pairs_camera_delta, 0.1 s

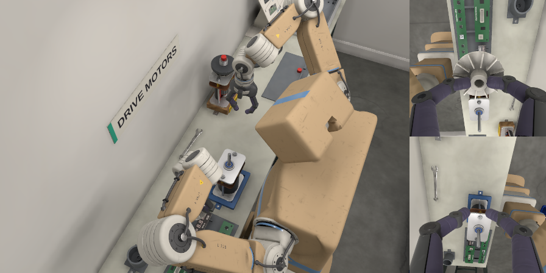R 130 -96 1350, 4 55 83, 92 30 -24, 23, tips 0 -20 146, 0 20 147. L -28 210 1154, 4 55 83, -90 -34 27, 19, tips 0 20 130, 0 -16 130. Base. Camera 1388, -4 -56 -83

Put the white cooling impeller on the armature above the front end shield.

R: position x=+2 y=-3 z=+3 rotation rx=-0.3 ry=-0.1 rz=+0.1 grip=-1 thumb thumb_x=+0 thumb_y=+0 thumb_z=+0 index index_x=+0 index_y=+0 index_z=+0 | L: position x=+2 y=-4 z=+1 rotation rx=-0.3 ry=-0.1 rz=+0.1 grip=-15 thumb thumb_x=+0 thumb_y=-7 thumb_z=-4 index index_x=+0 index_y=+12 index_z=-6 | base forward=+1 left=-42 turn_left=+0.1
